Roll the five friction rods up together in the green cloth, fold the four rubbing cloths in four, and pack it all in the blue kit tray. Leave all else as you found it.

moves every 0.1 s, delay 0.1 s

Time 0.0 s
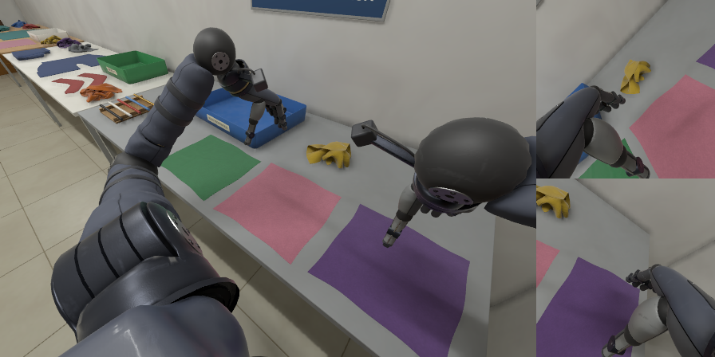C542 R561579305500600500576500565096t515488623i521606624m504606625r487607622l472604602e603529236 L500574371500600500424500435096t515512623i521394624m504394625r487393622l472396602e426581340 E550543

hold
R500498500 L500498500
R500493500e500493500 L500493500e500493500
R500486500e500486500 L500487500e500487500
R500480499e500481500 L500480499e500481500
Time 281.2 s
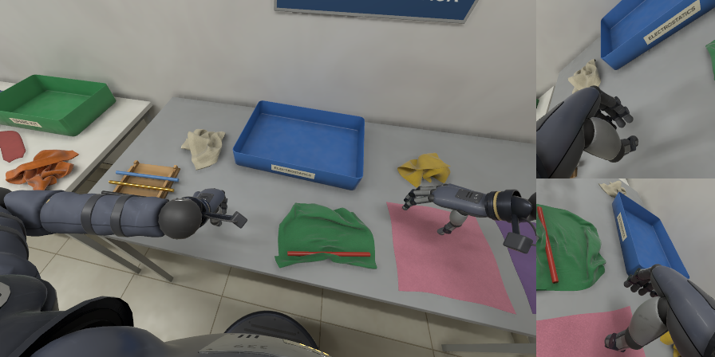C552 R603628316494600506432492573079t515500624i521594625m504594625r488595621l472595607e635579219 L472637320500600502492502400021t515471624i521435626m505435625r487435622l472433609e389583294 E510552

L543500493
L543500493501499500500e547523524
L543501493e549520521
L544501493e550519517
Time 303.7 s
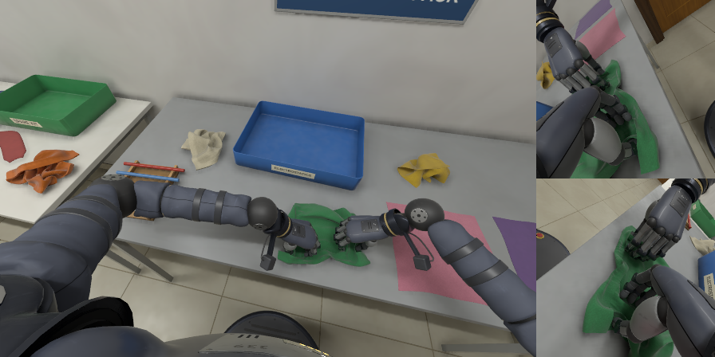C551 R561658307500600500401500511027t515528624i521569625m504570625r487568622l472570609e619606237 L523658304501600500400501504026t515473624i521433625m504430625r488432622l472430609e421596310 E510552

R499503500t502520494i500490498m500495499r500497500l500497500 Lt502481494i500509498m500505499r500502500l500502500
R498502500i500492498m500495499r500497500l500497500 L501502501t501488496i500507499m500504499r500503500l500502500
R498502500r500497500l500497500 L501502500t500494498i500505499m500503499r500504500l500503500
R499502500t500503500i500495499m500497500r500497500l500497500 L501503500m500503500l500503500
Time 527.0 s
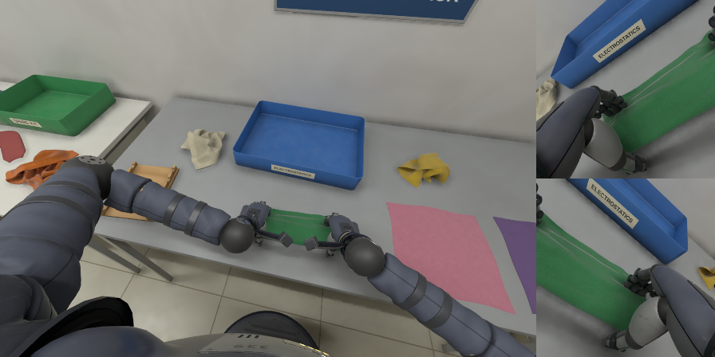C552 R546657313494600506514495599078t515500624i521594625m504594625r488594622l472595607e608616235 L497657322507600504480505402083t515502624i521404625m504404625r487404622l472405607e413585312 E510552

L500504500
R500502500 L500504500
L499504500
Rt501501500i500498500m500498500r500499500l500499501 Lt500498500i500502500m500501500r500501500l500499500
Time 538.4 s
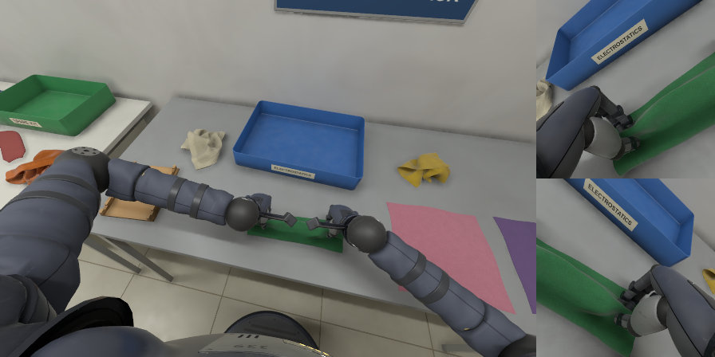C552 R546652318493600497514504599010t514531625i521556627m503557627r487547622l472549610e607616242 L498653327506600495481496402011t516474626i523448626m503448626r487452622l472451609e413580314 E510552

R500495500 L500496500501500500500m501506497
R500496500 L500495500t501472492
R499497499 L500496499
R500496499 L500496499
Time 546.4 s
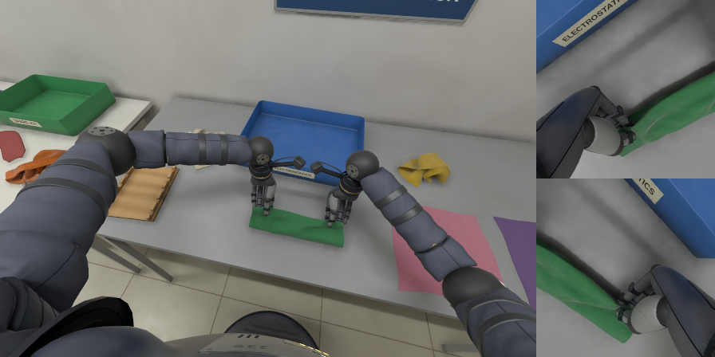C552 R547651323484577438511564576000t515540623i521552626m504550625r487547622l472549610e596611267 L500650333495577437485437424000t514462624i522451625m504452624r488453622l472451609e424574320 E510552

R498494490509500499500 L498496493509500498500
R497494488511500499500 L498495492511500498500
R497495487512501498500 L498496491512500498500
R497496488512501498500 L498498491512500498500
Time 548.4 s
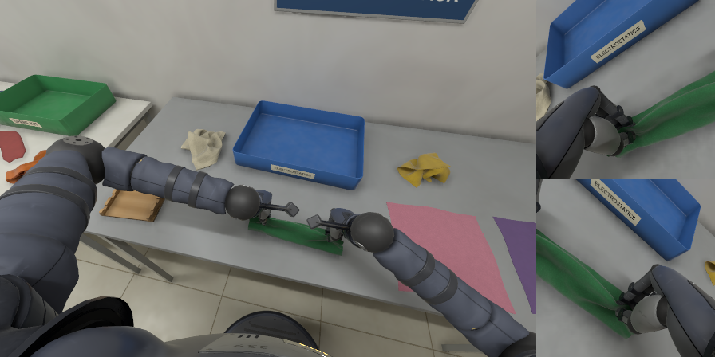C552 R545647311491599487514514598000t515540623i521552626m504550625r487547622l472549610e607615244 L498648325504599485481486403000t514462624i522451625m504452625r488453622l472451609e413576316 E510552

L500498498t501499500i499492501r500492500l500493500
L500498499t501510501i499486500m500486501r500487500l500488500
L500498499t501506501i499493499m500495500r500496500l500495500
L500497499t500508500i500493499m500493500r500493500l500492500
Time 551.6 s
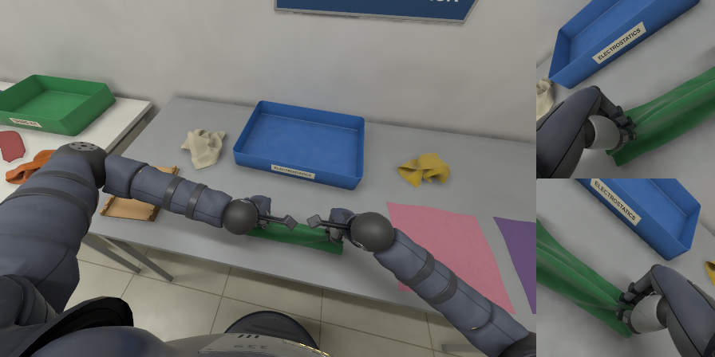C552 R545647311491599487514514598000t515540623i521552626m504550625r487547622l472549610e607615244 L498650323506600493481495402000t515462626i522450626m503452626r487452622l472450610e413578315 E510552

R500500497 L500498498499500501500t502478491
R499500495499499500500 L500496497497500501500
R498500493498499500500 L499494494496500501500
R498499492498500500500 L498494493495500501500
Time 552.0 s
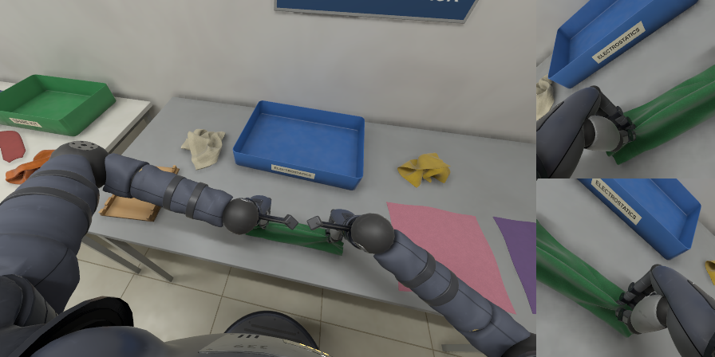C552 R544647310491599486514515598000t515540623i521552626m504550625r487547622l472549610e607615243 L498649322505599491481492402000t514462625i520450625m504453625r487453622l472451610e413577315 E510552

R498500491498500500500 L498496492495500501500
R498500491498500500500 L498498490495500501500
R498501491498500500500 L498500489496500501500
R498501492 L498501490497500501500
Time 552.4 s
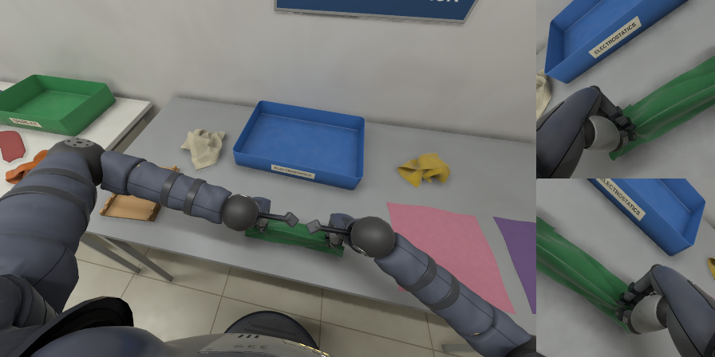C552 R543647306491598483514518597000t515540623i521552626m504550625r487547622l472549610e607616242 L497648318504599483481484403000t514462625i520450625m504453625r487453622l472451610e413577315 E510552

R499502493498500500500 L497501490497500501500
R499502494e503498500 L497500490497500501500
R499502496e503498500 L498500492
R499501497e501500499 L499501495499500500500
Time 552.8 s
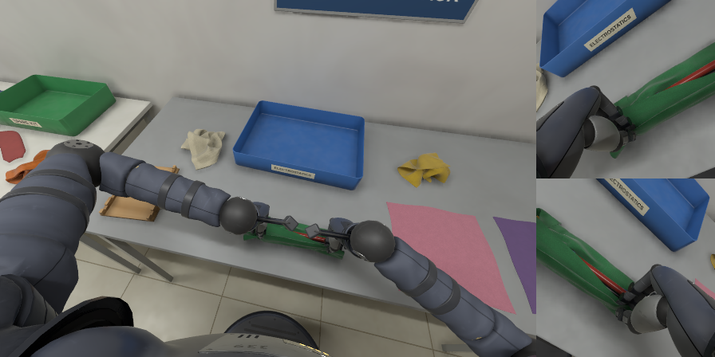C552 R543648303491598481514520597000t515540623i521552626m504550625r487547622l472549610e608615241 L496648313503598479481480404000t514462625i520450625m504453625r487453622l472451610e412577315 E510552

R500500498499500501500
L500500499
R500500500500500500500
hold
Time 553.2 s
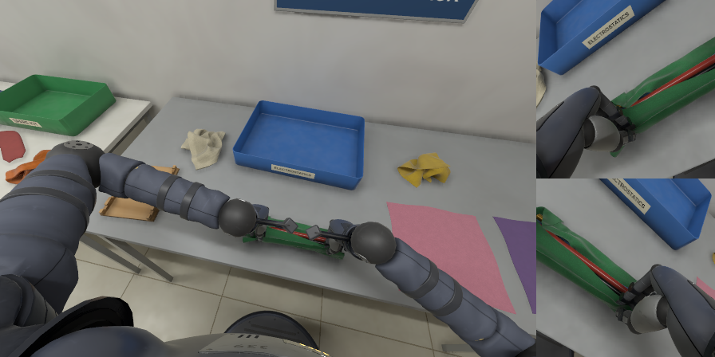C552 R543648302490598480514521597000t515540623i521552626m504550625r487547622l472549610e608615241 L496648312503598479481480404000t514462625i520450625m504453625r487453622l472451610e412577315 E510552

hold
hold
hold
hold
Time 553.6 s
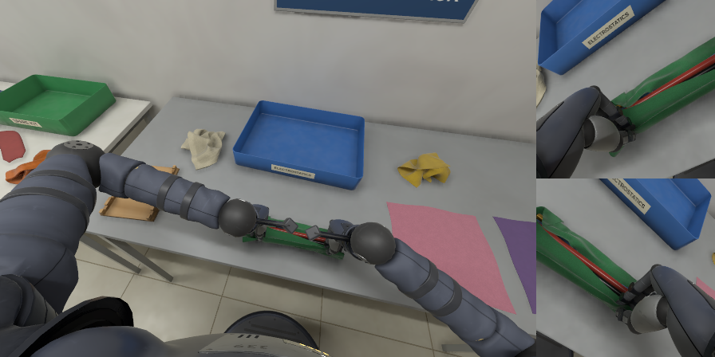C552 R543648302490598480514521597000t515540623i521552626m504550625r487547622l472549610e608615241 L496648312503598479481480404000t514462625i520450625m504453625r487453622l472451610e412577315 E510552

hold
hold
hold
hold
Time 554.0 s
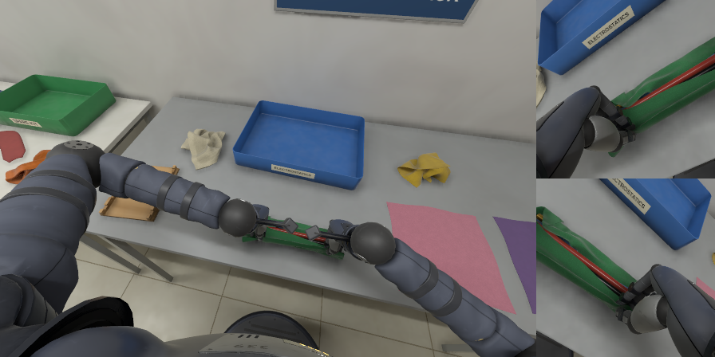C552 R543648302490598480514521597000t515540623i521552626m504550625r487547622l472549610e608615241 L496648312503598479481480404000t514462625i520451625m504453625r487453622l472451610e412577315 E510552

hold
hold
hold
hold
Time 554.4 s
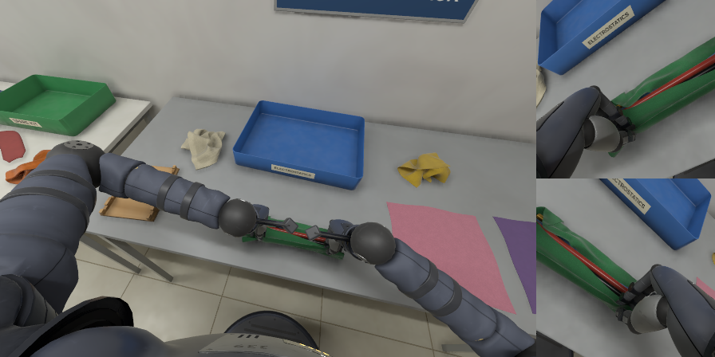C552 R543648302490598480514521597000t515540623i521552626m504550625r487547622l472549610e608615241 L496648312503598479481480404000t514462625i520450625m504453625r487453622l472451610e412577315 E510552

hold
hold
hold
hold
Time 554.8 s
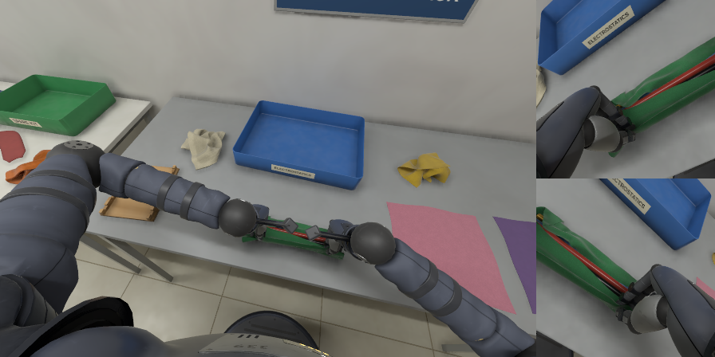C552 R543648302490598480514521597000t515540623i521552626m504550625r487547622l472549610e608615241 L496648312503598479481480404000t514462625i520450625m504453625r487453622l472451610e412577315 E510552

hold
hold
hold
hold
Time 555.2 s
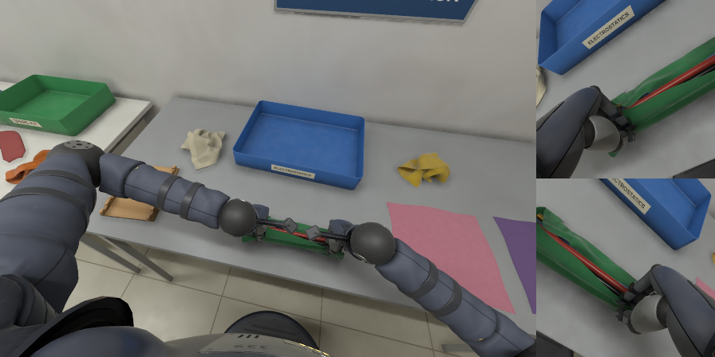C552 R543648302490598480514521597000t515540623i521552626m504550625r487547622l472549610e608615241 L496648312503598479481480404000t513462625i520450625m504453625r487453622l472451610e412577315 E510552

hold
R500501497504500499500 L499501497503500500500
R499502494508500499500 L498502494507500499500
R498503491511500499500 L498503491511500497500e501510496
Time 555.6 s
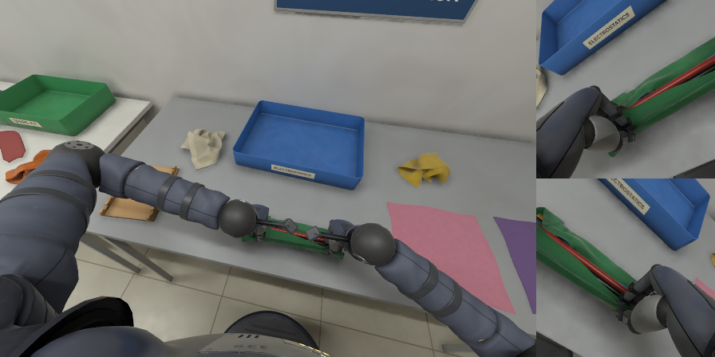C552 R543648301491598484514517598000t515540623i521552626m504550625r487547622l472549610e609615238 L496648311503598482481483403000t513462625i520451625m504453625r487453622l472451610e412579314 E510552

R498504489513500498500 L498504489514500497500e503513496
R498504490515500498500 L498505489514500497500e504516495
R498505491515500498500 L498505491514500497500e505517494
R498505491514500498500 L498505492514500497500e505518494
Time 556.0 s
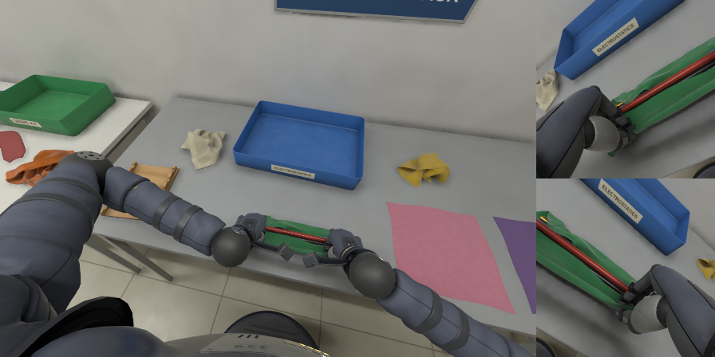C552 R542650298493600504514497599000t515540623i521552626m504550625r487547622l472549610e610615228 L495650308507600501481503402000t513462625i520451625m504453625r487453622l472451610e414585312 E510552

R498505492514500498500 L499506492514500497500e507518494
R499506493515500498500 L499506492514500497500
R499506493515500498500 L499505493515500497500
R499507493514500498500 L499506494515500497500e504522488
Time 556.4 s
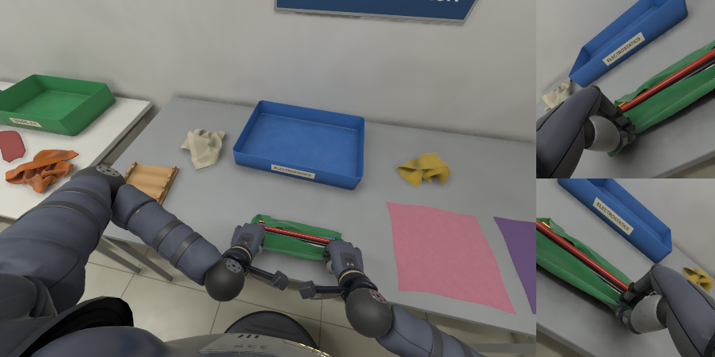C552 R541652296496597526514475596000t515540623i521552626m504550625r487547622l472549610e611615218 L494652305512597522481524405000t513462625i520451625m504453625r487453622l472451610e417593309 E510552

R499506494514500498500 L499506494514500497500e500523484
R499505496511500498500 L499505496511500498500e497519485
R499503497507500499500 L499503498507500499500e497512489
R500501499504500499500 L499502499
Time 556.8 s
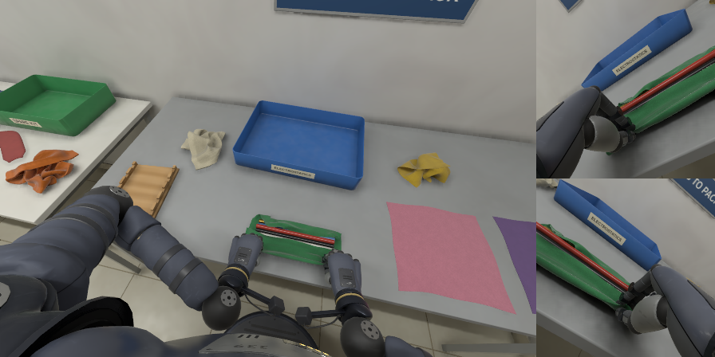C552 R541654294499591542513458590000t515540623i521552626m504550625r487547622l472549610e610614213 L494654304515591540482542411000t513462625i520451625m504453626r487453622l472451610e416601303 E510552

L500501500501500499500
hold
R500500501
hold
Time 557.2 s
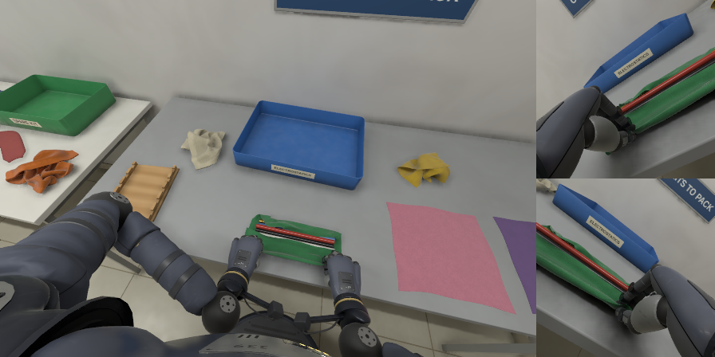C552 R541655294499590544512456589000t515540623i521552626m504550625r487547622l472549610e610614212 L494655304516590542483544412000t513462625i520451625m504453626r487453622l472451610e416602303 E510552

hold
R499499497499500501500t501512496i499492497m500498499r500502500l500501500 L499499497499500501500t503481493i500508497m501503498r500499500l500499500
R498497493498500501500t500506498i499498498m500502499r500505500l499505500 L498497493498500501500t503490496i501499500m501498499r500495500l499495500e496504495
R499497492497500501500t500494500i500510500m500511500r500510500l500513500 L498496492497500501500t502500499i501491502m500491500r500492500l500492500e494505492
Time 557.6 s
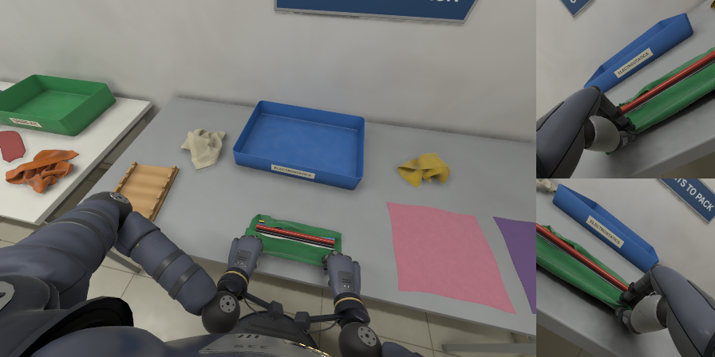C552 R541654293499590544513457589000t515540623i521552626m504550625r487548622l472550610e610614211 L494654303515590541482543411000t513462625i520451625m504452626r487452622l472450610e415602302 E510552

R499497494496500501500t500489501i500512499m500510500r500514501l499515500 L499496494496500501500t502509499i500486501m500487500r500488500l500485500e493503493
R499496497495501500500i500509500m500510501r501508499l501507500 L500497497495500501500t502504500i500489500m500491500r500492500l500495499e494500496
R500496500494501500500t500491501i500507500m500508501r500509500l501506500 L500496499495500501500t501508500i500492499m500491500r500492500l500496500
R500495501494500501500t500493500i500506500m500508500r500509500l501508500 L500496500494500501500t500504500i500495499m500495500r500495500l501495500
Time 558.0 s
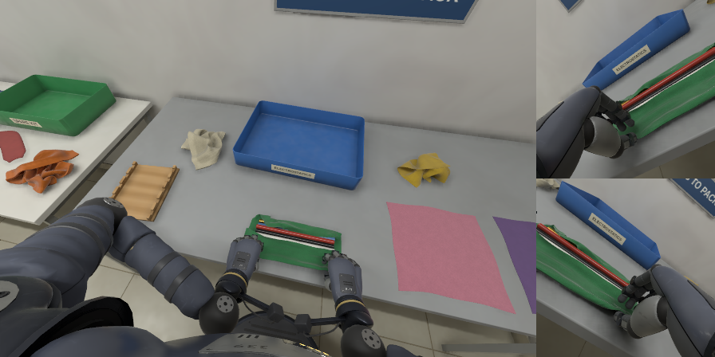C552 R540653291498593538514463592017t515531624i521564625m504562625r488561622l472563610e610614212 L493653301513593535482537409012t515467624i521440626m504440625r487440622l472439609e413603300 E510552

R500495501494499501500t500497500i500503500m500504500r500506500l500505500 L500495501494500501500t500506500i500494500m500494500r500493500l501493500
R500495501495500501500t500496500i500504500m500505500r500505500l500506499 L500494502495500501500t500506500i500494500m500494500r500493500l500491500
R501494501495500501500t500499500i499500500m500501500r500501500l500501499 L500494502495500501500t500503500i500497500m500497500r500497500l500496500
R500493502494500501500t500497500i500503500m500503500r500503500l500503500 L501493502494500501500t500505500i500496500m500496500r500496500l500495500
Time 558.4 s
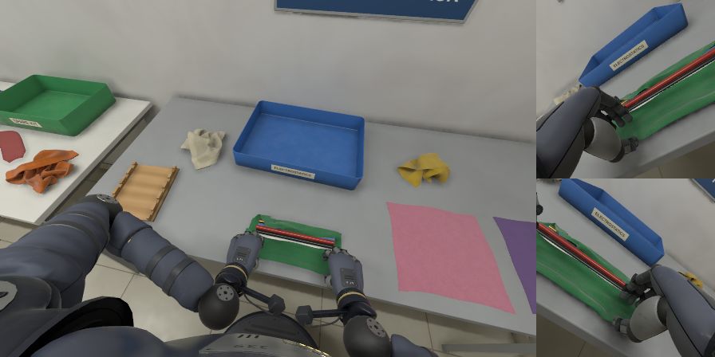C552 R540651291497595530514471595029t515525624i521569625m504569625r488569622l472571609e610614215 L493651301512596527482529406026t515474624i521432626m504432625r487432622l472430609e412600301 E510552

R500492503494500501500t500499500i500501500m500501500r500501500l500501500 L501493502494500501500t500501500i500499500m500501500r500500499l500500499
R500492503495500501500t500497500i500503500m500502500r500502500l500503500 L501492503495500501500t500503500i500497500m500497500r500497500l500497500
R501491503495500501500t500499500i500501500l500501500 L500491504495500501500t500501500i500500499m500499500r500499500l500499500
R501490504494500500500t500498500i500502500m500502500r500502500l500502500 L501490505495500501500t500503500i500498500m500497500r500497500l500497500
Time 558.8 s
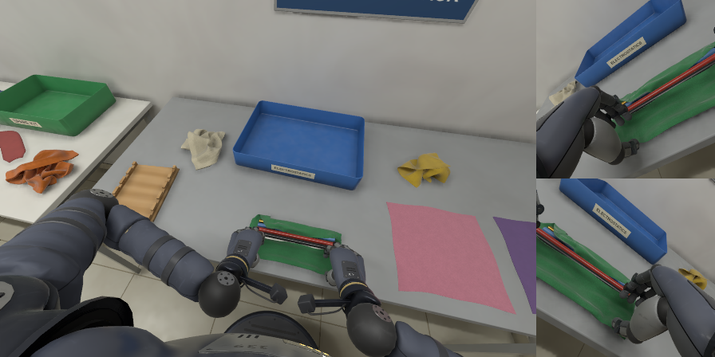C552 R540648292495598522514479597033t515523624i521571625m504571625r488571622l472574609e610615218 L494648302511598519481521404031t515476624i521430626m504430625r487430622l472427609e410597303 E510552

R501490505494500501500 L501490505494500501500i500498500e501489508
R501493505496500501500 L501493504496500501500
hold
R500498500
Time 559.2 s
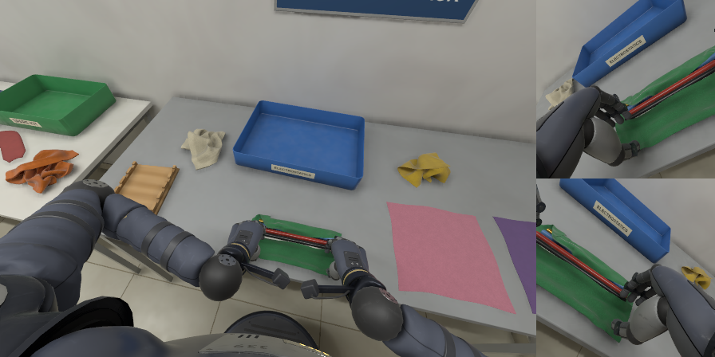C552 R541644293495599515514486598036t515522624i521573625m504573625r488573622l472575609e610616222 L494644303509599512481514403036t515479624i521428625m504428625r487427621l472425609e411594305 E510552

hold
hold
hold
R501501506499501501500t500499500 L502500505498500500500m500499500r500499500l500499500
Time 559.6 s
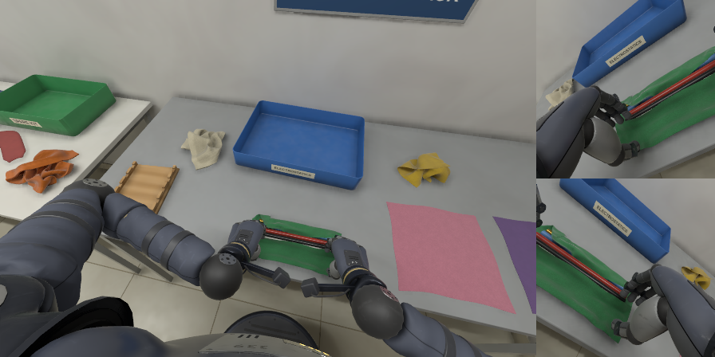C552 R541644293495599515514486598036t515522624i521573625m504573625r488573622l472575609e610616223 L494644303509599513481514403036t515479624i521428625m504428625r487427621l472425609e411594305 E510552

R503500511497501501500i500501500m500501500r500501500l500501500e501500512 L504500511496500500500t500501500i500499500
R504500516496502502500t500499500e500500517 L505499516495501499500m500499500
R504500519495503503500t500498500i500501500m500501500r500502500l500502500 L506499519494501499500t500502500i500499500m500499500r500499500l500499500
R504500520495503503500r500501500 L507500520494501499500t500501500i500499500
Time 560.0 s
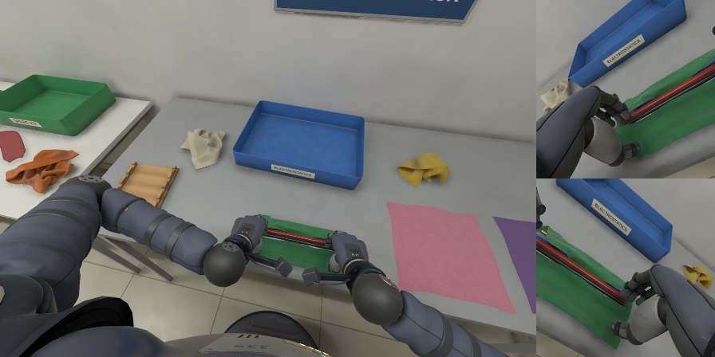C552 R542644298492599510517491598037t515521624i521573625m504573625r488574622l472576609e609616229 L496644308510599506480508402037t515479624i521427625m504427625r487426621l472425609e409590307 E510552

R505500520494502503500i500501500m500501500r500501500 L507500520494501499500t500501500i500499500m500499500r500499500l500499500
R504500520494502503500 L507500520494501499500i500499500m500499500r500499500l500499500
R504501521495502502500 L507501519494500500500t500501500i500499500m500499500l500499500e502489507
R504503521495501501500 L508502519494500500500
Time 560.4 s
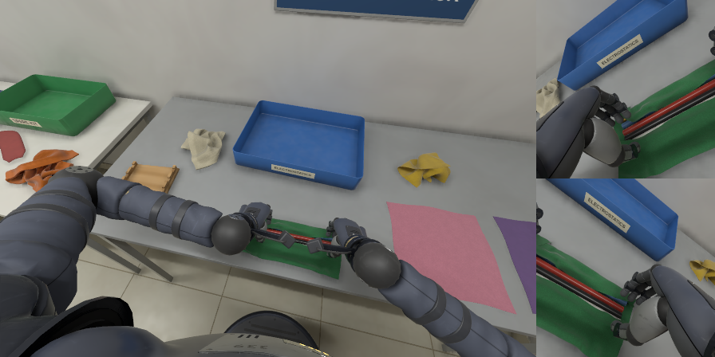C552 R543644307488599502521500598040t515519624i521574626m504574625r488575622l472577609e607617236 L499644316511599497479499402040t515480624i521426625m504426625r487425621l472423609e409586309 E510552

R504504520494500501500t500499500i500501500m500501500r500501500l500501500 L509503519494500501500r500499500l500499500
R504506518494500502500 L508506518494500501500
R504509517495500502500 L507509516495500501500
R503513512496500501500 L505513512496500501500
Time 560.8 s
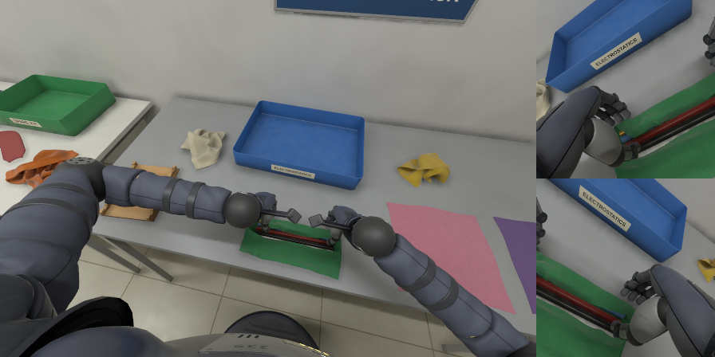C552 R545647315486599493521510597041t515519624i521575626m504575625r487576622l472578609e606617242 L502647324510599488479490403040t515481624i521425625m504425625r487424621l472423609e412585312 E510552

R502516507496500500500 L502516507496500501500
R501514503 L500515502
R500509501 L500510500
R499504499
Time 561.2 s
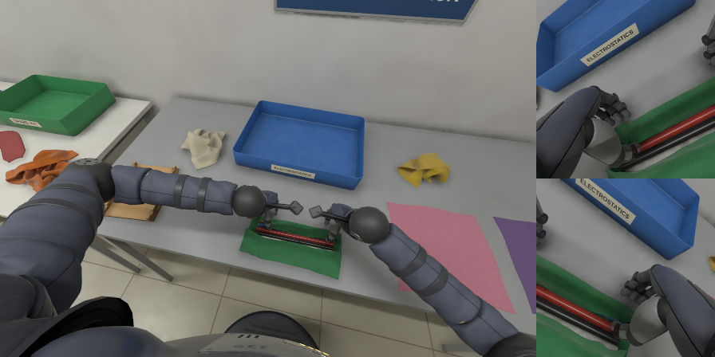C552 R546653318486598489521514597041t515519624i521575626m504575625r487576622l472578609e604617243 L503653327509598483479485403041t515481624i521425625m504425625r487424621l472422609e414587311 E510552

hold
L500500500
R500500500
Ri500499500r500498500l501498500 Lt501499500i500501500r500502500l500502500
Rt501505500i500497500m500499500 L500500499t501494500i500503500m500502500
R500500499501500500500t500503500i500496500m500497500r500496500l500496500 L500500499501500500500t500497500m500504500r500503500l500504500
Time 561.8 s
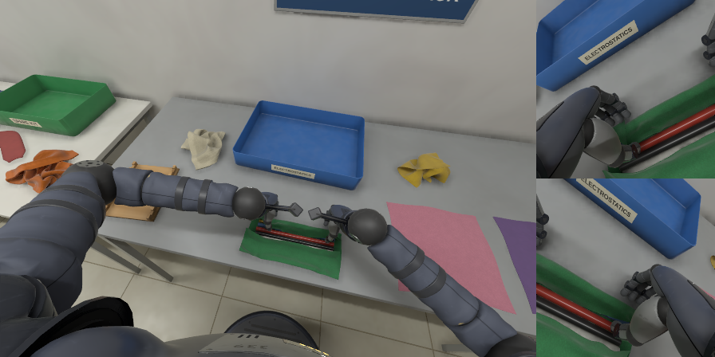C552 R546653318486598489521514597041t515519624i521575626m504575625r488575622l472577609e604617243 L503653327509598483479485403040t515480624i521426625m504425625r487425621l472424609e414587311 E510552

Rt501503500i500498500m500498500 Lt500497500m500502500r500503500
Rt501508499i500495499m500497499r500496500l500496500 L500500499501500500500t500492498i500505499m500503499r500504500l500504500
R500500500501500500500t500499500i500499500m500499500 Lt500499500i500501500m500501500
Rt500504500i500497500m500498500r500496500l500496500 L500500500501500499500t500496500i500503500m500502500r500504500l500504500
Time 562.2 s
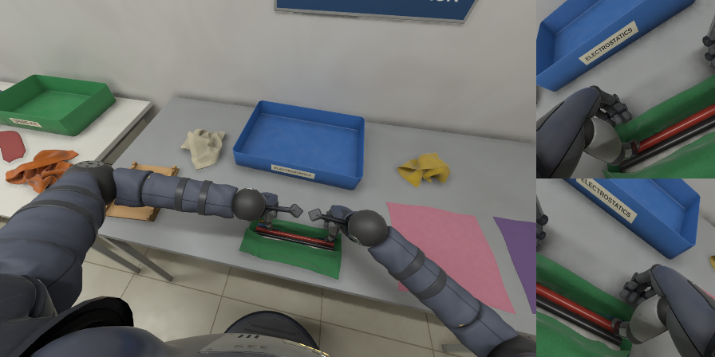C552 R546653318486598490521513597030t516526624i521570625m504572625r488570622l472572609e605618242 L503653326509598485479487403028t515473623i521431625m504429625r487429621l472428609e414587311 E510552

R500500499501500500500t499500500m500498500 L500500500t500501501m500502500e500498501
Rt500503500i500495500m500495500r500496500l500496500 L500500499501500500500t500499500i500501500m500501500r500504500l500504500
R500500500501500500500t500503500i500496500 L500500500t500493498i500504499m500502499r500504500l500504500
Ri500495500m500496500r500496500l500496500 L500500500501500500500t500497500i500504500m500504500r500504500l500504500
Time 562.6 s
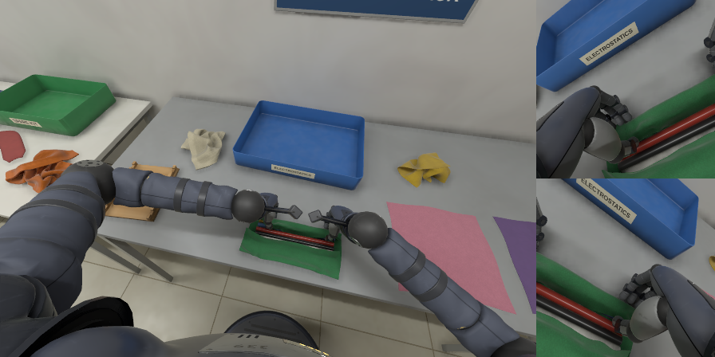C552 R546653317486599491521512597026t515527624i521566625m504568625r488566622l472568609e605618241 L503653326509599486479488403026t515473624i521432625m504431625r487434621l472432609e414587311 E510552

Rt500503500m500495500 Lr500503500
R500500499501500500500t500503500i500496500r500496500l500496500 L499500499501500500500t500500502i500503501m500504501r500503500l501503500
Rt500503500m500495500 Lt500498500i500504500m500504500
R500500500501500500500t500503500i500497500m500495500r500497500l500497500 L500500500501500500500t500496500i500505500m500505500r500503500l500503500
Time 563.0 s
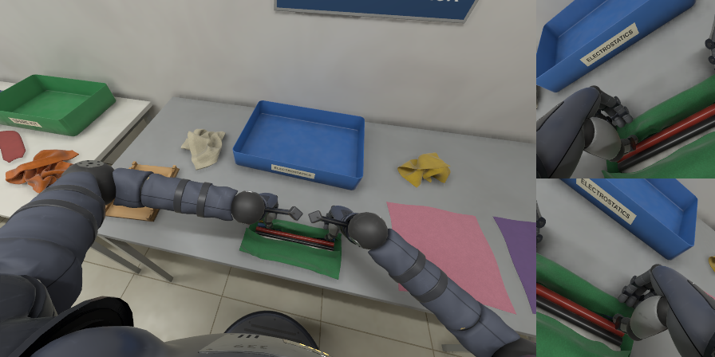C552 R546654317486599493521510597017t515530624i521561625m504563625r488562622l472564609e605618241 L503653326509599487479490403018t515470625i521437626m504436625r487438621l472436609e414587311 E510552

Rt500503500 Lt500498500i500501500m500501500r500504500l500504500
R500500500501500500500t499503500i500497500m500497500r500498500l500498500 L500500500501500499500t500492498i500504499m500501499r500504500
Rt499503500r500498500 Lt501486496i500507498m500503499r500504500l500503500
R500500499501500500500t500502500r500495500l500496500 L500500499501500500500t501484494i500508497m500504498
